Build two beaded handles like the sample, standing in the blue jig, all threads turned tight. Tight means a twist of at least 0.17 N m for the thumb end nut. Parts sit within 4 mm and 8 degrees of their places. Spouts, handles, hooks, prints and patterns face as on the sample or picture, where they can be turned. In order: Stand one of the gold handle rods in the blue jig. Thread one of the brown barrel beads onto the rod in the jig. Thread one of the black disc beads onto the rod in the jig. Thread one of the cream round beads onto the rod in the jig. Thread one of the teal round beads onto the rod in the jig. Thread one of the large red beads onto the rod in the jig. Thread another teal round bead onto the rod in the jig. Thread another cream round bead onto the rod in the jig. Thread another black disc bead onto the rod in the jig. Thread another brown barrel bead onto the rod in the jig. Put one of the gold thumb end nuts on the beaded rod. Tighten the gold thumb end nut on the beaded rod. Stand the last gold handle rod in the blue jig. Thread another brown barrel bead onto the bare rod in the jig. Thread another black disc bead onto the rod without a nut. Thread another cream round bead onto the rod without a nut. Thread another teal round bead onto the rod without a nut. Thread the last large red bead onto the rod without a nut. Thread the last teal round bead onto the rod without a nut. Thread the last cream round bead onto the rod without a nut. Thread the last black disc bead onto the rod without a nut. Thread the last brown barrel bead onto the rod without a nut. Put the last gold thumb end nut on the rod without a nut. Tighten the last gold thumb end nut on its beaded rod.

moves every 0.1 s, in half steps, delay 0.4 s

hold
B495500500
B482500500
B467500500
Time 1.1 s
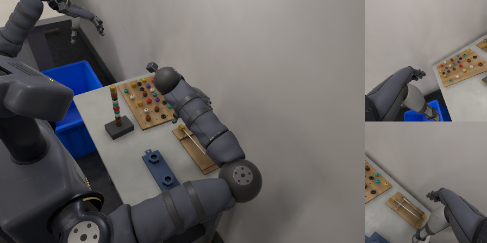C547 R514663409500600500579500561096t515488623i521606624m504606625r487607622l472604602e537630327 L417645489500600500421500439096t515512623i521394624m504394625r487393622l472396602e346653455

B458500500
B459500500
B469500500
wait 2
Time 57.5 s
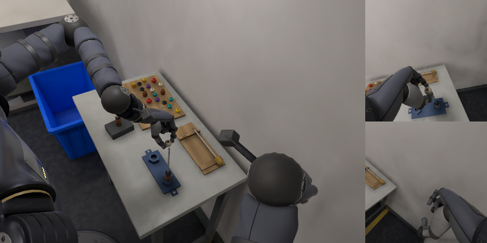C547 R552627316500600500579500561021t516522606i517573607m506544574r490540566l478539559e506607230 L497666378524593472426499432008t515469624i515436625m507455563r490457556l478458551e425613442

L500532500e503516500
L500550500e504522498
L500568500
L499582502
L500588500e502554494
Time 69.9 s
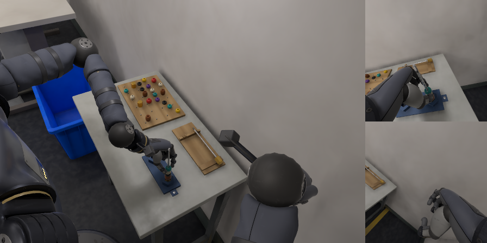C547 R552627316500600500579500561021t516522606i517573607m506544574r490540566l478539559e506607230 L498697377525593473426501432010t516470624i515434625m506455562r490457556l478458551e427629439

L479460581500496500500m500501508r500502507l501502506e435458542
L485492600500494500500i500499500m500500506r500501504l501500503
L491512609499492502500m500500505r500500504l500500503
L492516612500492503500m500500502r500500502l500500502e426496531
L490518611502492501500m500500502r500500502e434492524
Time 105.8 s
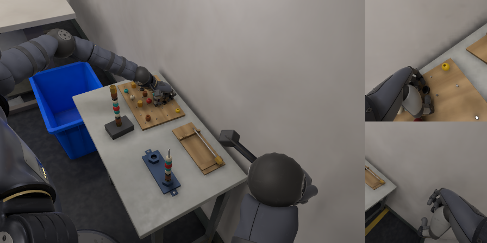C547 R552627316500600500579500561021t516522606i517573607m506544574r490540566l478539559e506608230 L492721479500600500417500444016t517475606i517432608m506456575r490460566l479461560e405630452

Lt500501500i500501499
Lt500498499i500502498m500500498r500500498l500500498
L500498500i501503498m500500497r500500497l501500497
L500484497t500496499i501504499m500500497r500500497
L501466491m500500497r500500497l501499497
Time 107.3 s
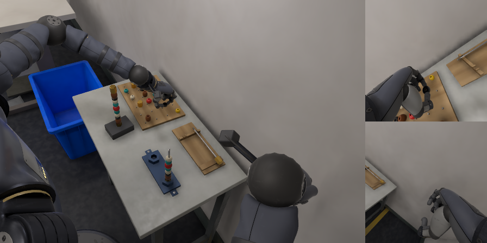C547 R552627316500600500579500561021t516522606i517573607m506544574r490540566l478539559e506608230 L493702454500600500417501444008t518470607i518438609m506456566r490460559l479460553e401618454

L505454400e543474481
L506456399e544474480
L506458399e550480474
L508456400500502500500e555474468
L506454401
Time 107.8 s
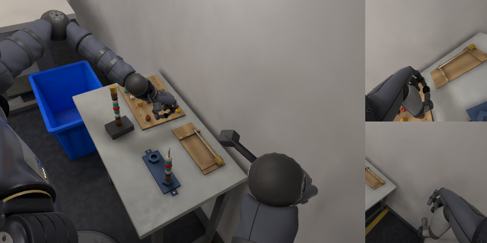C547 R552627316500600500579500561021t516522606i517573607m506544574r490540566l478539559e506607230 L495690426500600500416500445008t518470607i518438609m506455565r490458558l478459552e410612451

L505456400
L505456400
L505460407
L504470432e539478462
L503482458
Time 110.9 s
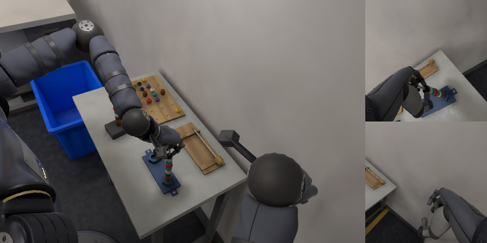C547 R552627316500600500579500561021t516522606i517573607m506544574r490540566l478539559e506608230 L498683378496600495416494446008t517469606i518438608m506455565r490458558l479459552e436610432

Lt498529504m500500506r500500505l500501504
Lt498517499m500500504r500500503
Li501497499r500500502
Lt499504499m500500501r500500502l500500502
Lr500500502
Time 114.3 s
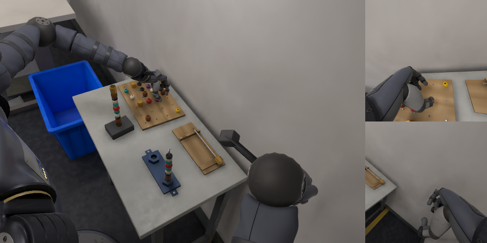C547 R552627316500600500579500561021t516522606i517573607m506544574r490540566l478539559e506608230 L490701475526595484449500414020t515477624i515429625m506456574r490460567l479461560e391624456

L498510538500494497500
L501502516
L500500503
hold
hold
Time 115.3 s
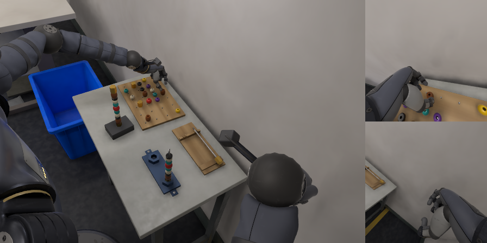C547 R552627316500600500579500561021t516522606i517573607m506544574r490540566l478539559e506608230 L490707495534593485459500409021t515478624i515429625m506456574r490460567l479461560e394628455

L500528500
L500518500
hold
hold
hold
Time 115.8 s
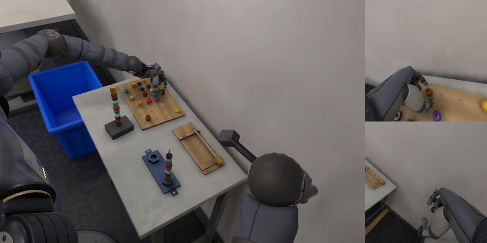C547 R552627316500600500579500561021t516522606i517573607m506544574r490540566l478539559e506608230 L489714495534593485458500409021t515478624i515429625m506456574r490460567l479461560e396632454

hold
Lt500496500i500503500
Lt500495500i500504500
hold
Lt500496500i500504500
Lt500496500i500504500
Li500504500
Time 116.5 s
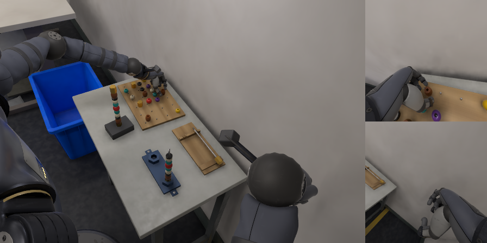C547 R552627316500600500579500561021t516522606i517573607m506544574r490540566l478539559e506608230 L489715495534593485459500409018t515476624i515430625m506456574r490460567l479461560e396634454

Lt500496500i500504500
Lt500498499i500502499r500500499
Lt501494498i501506498m500500497r500500497l500500498
Lt500493498i501507498l501500497
L500498500m500500497r500500497
L501484498m500500497r500500497l501499497e496482502
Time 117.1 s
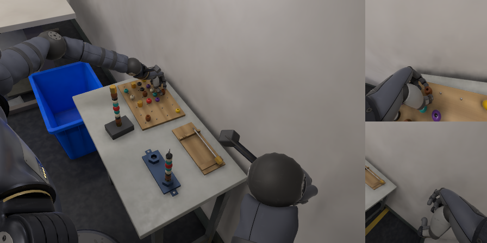C547 R552627316500600500579500561021t516522606i517573607m506544574r490540566l478539559e506608230 L489715495534593485459500409010t515471624i515435625m506456574r490460566l479461560e396634454

L501466491t501493498i501507498m500500497r500500497
L501450464500502500500m500500497r500500497l500500498
L503442434500506500500m500500497r500500497l500500498
L505446410500510500500
L506456399500510500500m500500497r500499497l500499498e478476507
L507460397497510500500
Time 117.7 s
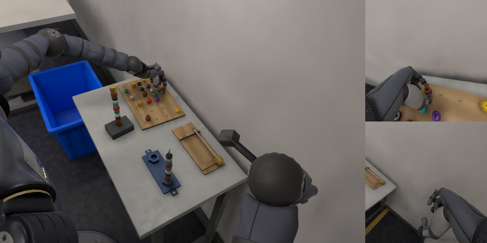C547 R552627316500600500579500561021t516522606i517573607m506544574r490540566l478539559e506608230 L489711494534593485459500409009t515470624i516436625m507456569r490460561l479460555e394629455

L507460397497512500500m500500497l500499498
L507460397500512500500
L507460397500512500500m500499498r500499499e504484501
L508460395499512502500e513484499
L508460395499510502500e518486498
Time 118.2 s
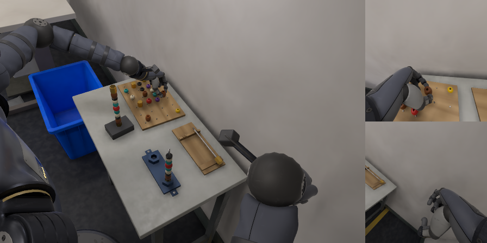C547 R552627316500600500579500561021t516522606i517573607m506544574r490540566l478539559e506607230 L491697469533593482451500413009t515470624i516436625m507456565r490459557l478459552e387623457

L507460397498510499500r499498499e521484498
L507460397498512499500e531482495
L507460397499512502500
L508460395499510502500
L505462396500510500500
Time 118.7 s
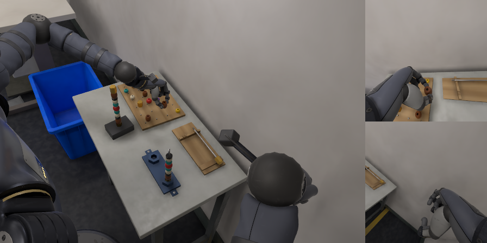C547 R552627316500600500579500561021t516522606i517573607m506544574r490540566l478539559e506608230 L492687440531593479443500418010t515470624i516436625m507455563r490458556l478458551e391619457

L507460397500512500500e553480484
L507460397500512500500e558474480
L507460397500510500500e566476473
L508460400500510500500e565478470
L507462404499510502500e562476468
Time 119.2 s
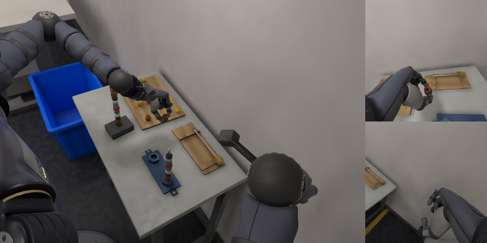C547 R552627316500600500579500561021t516522606i517573607m506544574r490540566l478539559e506608230 L494676412528593476435500424010t515470624i516436625m507455563r490457556l478458551e403615454

L504472429499508502500
L503484455
L502490480498502499500
L500496493
hold
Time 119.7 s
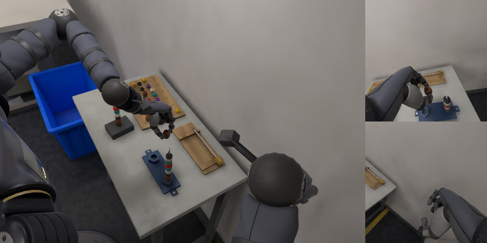C547 R552627316500600500579500561021t516522606i517573607m506544574r490540566l478539559e506608230 L496665386526593473428500431010t515470624i516436625m507455563r490457556l478458551e419609446

hold
hold
L504500491502500501500
L509502484
L510502483503500500500
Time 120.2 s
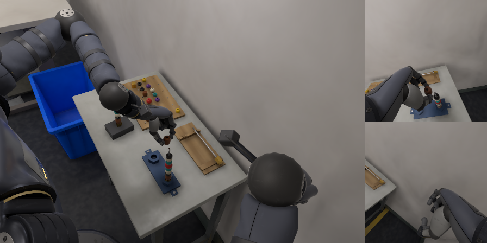C547 R552627316500600500579500561021t516522606i517573607m506544574r490540566l478539559e506608230 L496664381526593472427500432010t515470624i516436625m507455563r490457556l478458551e421609444

L509504484
L504506491
L501508496
L500512500t502492499
L499518502
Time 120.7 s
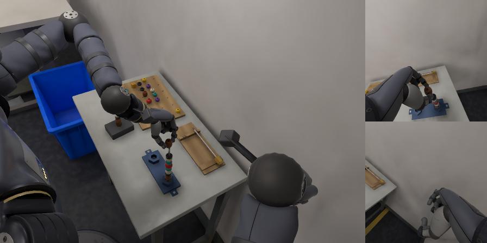C547 R552627316500600500579500561021t516522606i517573607m506544574r490540566l478539559e506608230 L498664378525593474427501432010t515470624i516436625m507455563r490457556l478458551e424609442

L499532502
L500542500e504520498
Re498494499 L500536500
L500524500
hold
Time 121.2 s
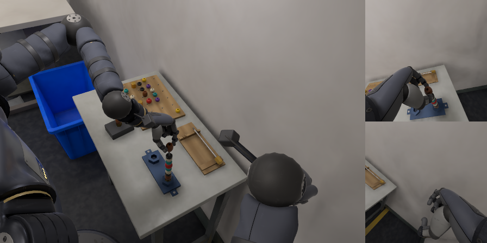C547 R552627316500600500579500561021t516522606i517573607m506544574r490540566l478539559e506608230 L498669378525593474427501432009t516470624i516436625m507455563r490457556l478458551e426612441

hold
L500500500
hold
Lt500494498i500505499
L500500500500502500500t500498500i500502500
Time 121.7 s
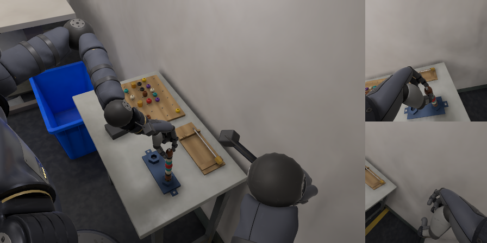C547 R552627316500600500579500561021t516522606i517573607m506544574r490540566l478539559e506607230 L498675377525593474427501432009t516470624i516436625m507455563r490457556l478458551e427615441

Lt500501500i500499500
Lt500502500i500498500
L499498502t500503500i500497500
L495486507500498500500t500504500i500496500
L488476516502496501500t500505500i500498500m500501502r500501502l500501502
L479480544502488504500i500499500m500501506r500502504
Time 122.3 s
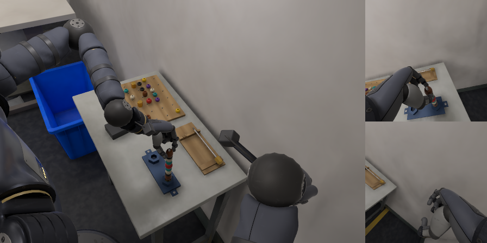C547 R552627316500600500579500561021t516522606i517573607m506544574r490540566l478539559e506607230 L498675377525593473426501432012t516471625i515434625m507455563r490457556l478458551e426615441

L471490572501480506500t499502500i500499500r501503505l501502505
L468508590500474507500m500500506r500501506l500501504
L466522596500472510500m500500506l500500503e444502531
L466528596500470510500m500500502r500500504l500500503e446502528
L469526596501470508500m499500502r500500502e449506523
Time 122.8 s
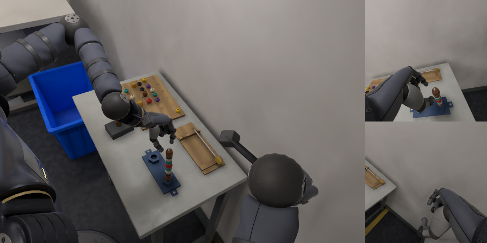C547 R552627316500600500579500561021t516522606i517573607m506544574r490540566l478539559e506607230 L494671386525594477432500426018t516477625i515431625m507456568r490459560l478460554e420612445

L469526596503472510500m499500502r500500502e452502520
L466528596503472510500r500500501l501500501
L468526597501470508500
L468528597501470508500
L468528597501470508500e460502511
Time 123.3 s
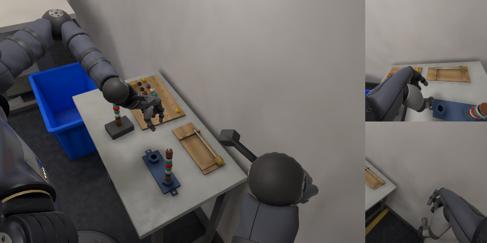C547 R552627316500600500579500561021t516522606i517573607m506544574r490540566l478539559e506607230 L486677410523596483452496412019t515477625i515430625m506456572r490459565l478461559e408613452

L468526597503470510500
L469526596503470510500
L467528594501470508500
L468526597501470508500e479506505
L468526597501472508500e486502502
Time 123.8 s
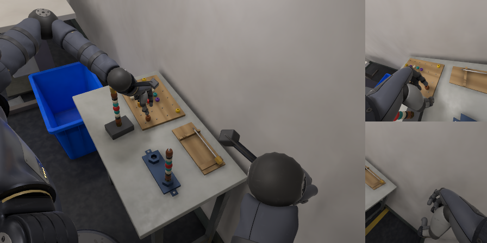C547 R552627316500600500579500561021t516522606i517573607m506544574r490540566l478539559e506607230 L476685440518598490481494402019t515477625i515430625m506457574r490460566l479461559e394615456

L468526597503472510500
L469526596503470510500
L469526596501470508500
L468526597501472508500e508510499
L468526597501470508500e517510497
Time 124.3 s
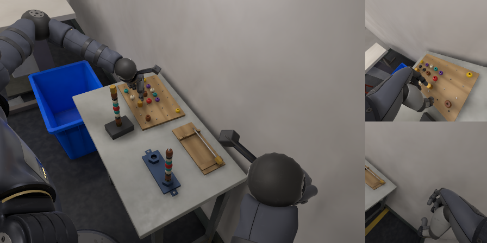C547 R552627316500600500579500561021t516522606i517573607m506544574r490540566l478539559e506607230 L467692466512599496509495401019t515477625i515429625m506457574r490460566l479461559e389618457

L469526596503470510500e528516495
L468528593503472510500e529524494
L473526586501474508500e534520490
L481528558501482506500e531520490
L492526529502492501500
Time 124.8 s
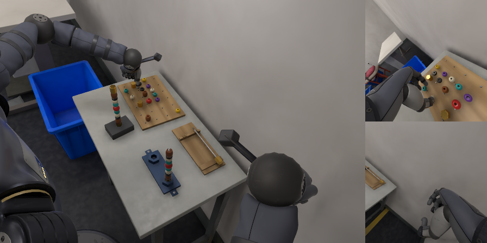C547 R552627316500600500579500561021t516522606i517573607m506544574r490540566l478539559e506607230 L459700492504600499537497407019t515477625i515429625m506457574r490460566l479461559e392622456

L496516509
hold
hold
L500500500
hold
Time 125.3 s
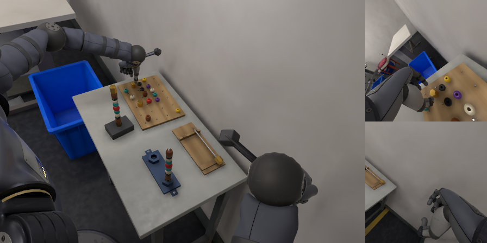C547 R552627316500600500579500561021t516522606i517573607m506544574r490540566l478539559e506607230 L454707506500600499549499413019t515477625i515429625m506457574r490460566l479461559e398627454

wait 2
L498512499
L497524498
L498532499502502501500
L500532500
L500528500500500500500
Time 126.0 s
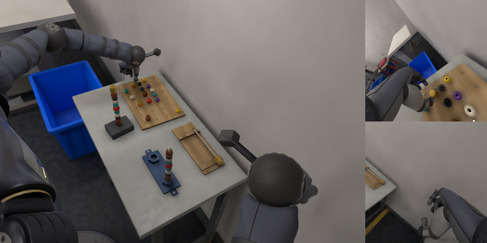C547 R552627316500600500579500561021t516522606i517573607m506544574r490540566l478539559e506607230 L454707506500600500549500413019t515477625i515429625m506457574r490460566l479461559e398627454

L500516500
L498508499
hold
L500500500
hold
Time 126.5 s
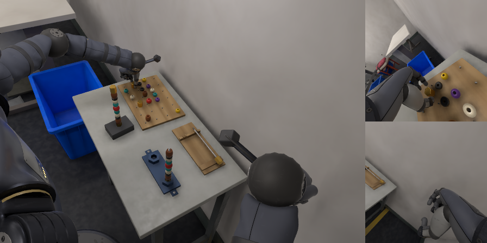C547 R552627316500600500579500561021t516522606i517573607m506544574r490540566l478539559e506607230 L454715506500600500548500412019t515477625i515429625m506457574r490460566l479461559e400631453

Lt500495500i500503500
Lt500494500i500504500
Li500504500
Lt500495500i500504500
Lt500495500i500504500
Lt500495500i500504500
Lt500497500i500505500
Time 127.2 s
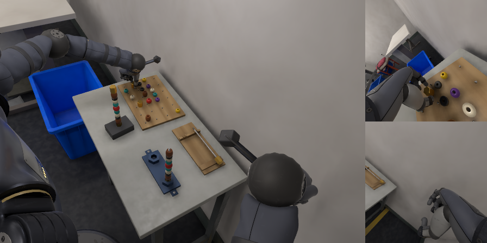C547 R552627316500600500579500561021t516522606i517573607m506544574r490540566l478539559e506607230 L454715506500600500548500412013t515472625i516432625m506457574r490460566l479461559e400631453

Lt500496499i500504499
Lt501492497i501508497m500500498r500500498l500500498
Lt501489496i501509497m500500497r500500497
L500496500l501500497
L501482498i501510497m500500497r500500497
L503466492500502500500m500500497r500500497l501499498
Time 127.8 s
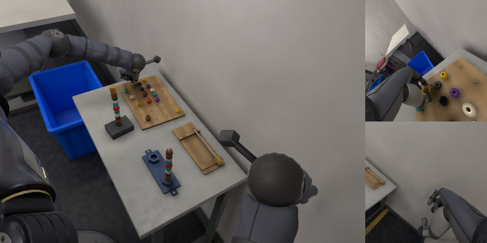C547 R552627316500600500579500561021t516522606i517573607m506544574r490540566l478539559e506607230 L454715506500600500548500412007t515468625i515436626m506456574r490460566l479461559e400631453

L510452465500508500500m500500497r500500497l500500498
L521446436500514500500t500490497m500500497r500500497l500500498e477460511
L530450416500520500500e487462508
L534458404499522502500m500500497r500499497l500499498e495470504
L535462400499522502500e502478501
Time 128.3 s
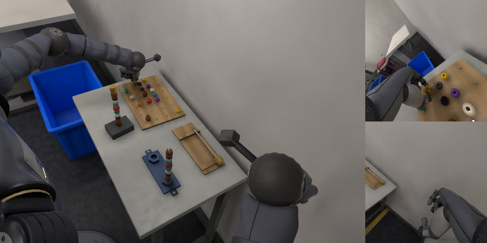C547 R552627316500600500579500561021t516522606i517573607m506544574r490540566l478539559e506607230 L454710504500600500547500412006t516467624i515436625m506456569r490460561l479460555e397628455

L535464402500522500500m500500497l500499498e510480500
L535464402498522499500m500499498r499499499
L534464401497522500500
L536462401499522502500
L536464401500524500500m500500499r500499499l500499499e537482489
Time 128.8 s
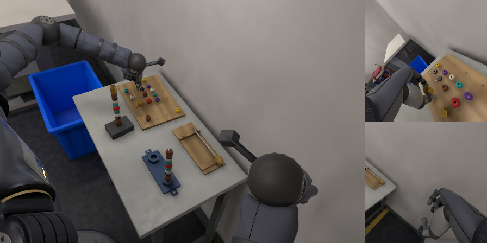C547 R552627316500600500579500561021t516522606i517573607m506544574r490540566l478539559e506607230 L463698480500600501530501405006t515467624i515436625m506456565r490459557l479459552e396620456

L535466402500524500500e538476488
L535466402497522500500
L535466402499522502500
L536462401500522500500
L535464402500522500500e552480476
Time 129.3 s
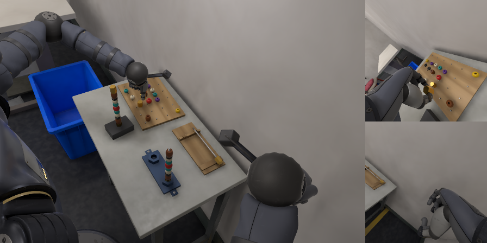C547 R552627316500600500579500561021t516522606i517573607m506544574r490540566l478539559e506607230 L472688454500600501509501400007t515467624i515436625m506455563r490458556l478458551e403615453

L535464402498522499500e556476469
L535464402497522500500
L534464401499522502500
L535462402500524500500
L536462401500524500500
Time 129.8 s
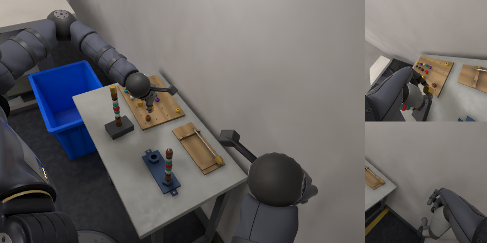C547 R552627316500600500579500561021t516522606i517573607m506544574r490540566l478539559e506607230 L482679427500600501488501401007t515467624i515436625m506455563r490458556l478458551e417610447

L534464401500522500500e556478449
L534464401500522500500e554476445
L534464404498522499500e549482444
L531468412498520499500e544484445
L521488439498514499500
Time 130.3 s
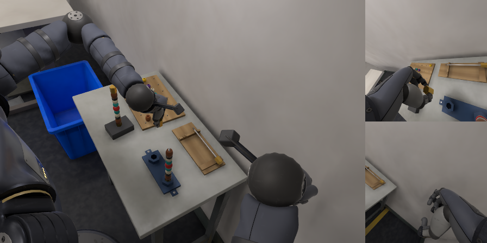C547 R552627316500600500579500561021t516522606i517573607m506544574r490540566l478539559e506607230 L491669400500600501467500406007t515467624i515436625m506455563r490458556l478458551e433606435

L512506469500508500500
L505510489
L501506496498502499500
hold
hold
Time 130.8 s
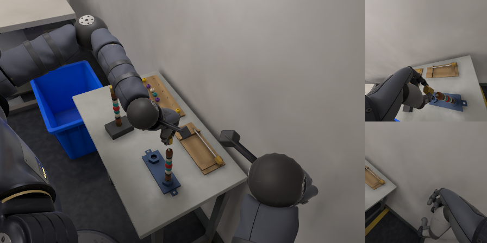C547 R552627316500600500579500561021t516522606i517573607m506544574r490540566l478539559e506607230 L499662379500600500452500412007t515467624i515436625m506455563r490458556l478458551e443603423

hold
L497500498503500500500
L493502495506500499500
L495506497
L500508497
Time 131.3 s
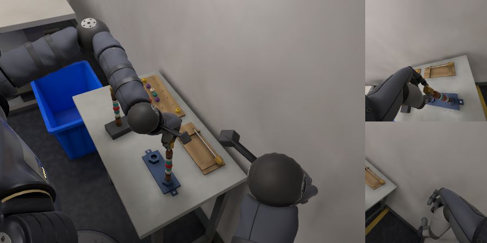C547 R552627316500600500579500561021t516522606i517573607m506544574r490540566l478539559e506607230 L499664378501600500451500413007t515467624i515436625m506455563r490458556l478458551e443604423

L501510498
L500510500
L499510502
L497508500
hold
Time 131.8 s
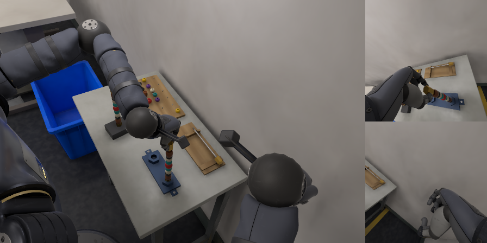C547 R552627316500600500579500561021t516522606i517573607m506544574r490540566l478539559e506607230 L498665377501600502451503413007t515467624i515436625m506455563r490458556l478458551e444604422

L500500500
hold
hold
hold
L500500500500530500500t501489497i502511497r500499500
L499500502502564501500i502512497e465486542
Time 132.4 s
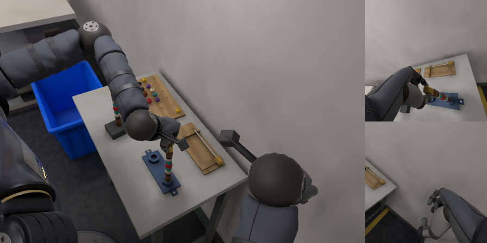C547 R552627316500600500579500561021t516522606i517573607m506544574r490540566l478539559e506607230 L498667377501600502451502413007t515467624i515436625m506455563r490458556l478458551e444605422

L498500503500586503500t500489497
L496500502500598503500e436490565
L496500502500604503500
L499500502500606503500
L499500502499598502500e440496546
L499502502499588502500
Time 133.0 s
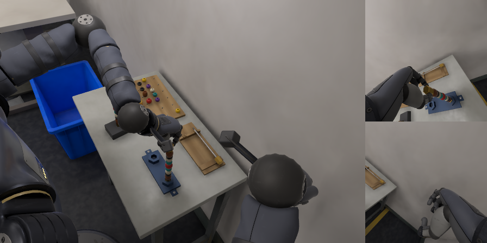C547 R552627316500600500579500561021t516522606i517573607m506544574r490540566l478539559e506607230 L498667377500600503416502446006t515467624i515437625m506455562r490457556l478458551e434603433

L499500502499580502500e473494517
L500500503499574502500
L503500502499572502500
L503500502500572503500
L500502503502572501500e515542496
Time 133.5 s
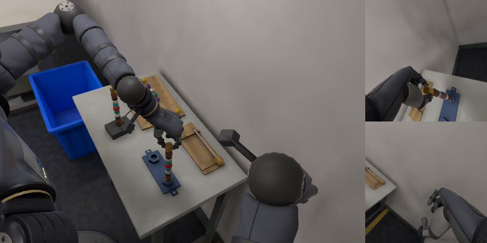C547 R552627316500600500579500561021t516522606i517573607m506544574r490540566l478539559e506607230 L498667377501600503405500533007t515467624i515437625m506455562r490457556l478458551e421602443

L499502502502574501500
L500500500502582501500
L502502501500594503500e554542462
L502502501500604503500
L503502500503606502500e573510432
